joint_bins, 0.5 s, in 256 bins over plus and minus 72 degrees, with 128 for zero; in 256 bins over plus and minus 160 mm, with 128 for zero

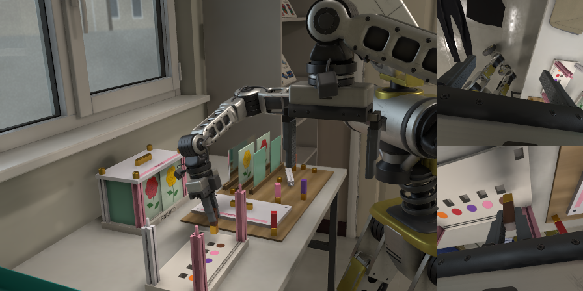R joints 87 47 -103 89 -76 78 77, 444 -222 104, -21 16 -97, -63 -78 1, 17. L joints 134 59 -102 100 -63 111 -92, 380 301 413, 0 0 -100, 71 -71 0, 110. Torso joints 401. Base. Camera 686 859 626, -23 -93 -28, -97 25 -4

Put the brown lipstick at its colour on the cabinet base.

124 122 128 120 127 125 125 0 128 128 128 128 128 128 128 255 128 128 128 128
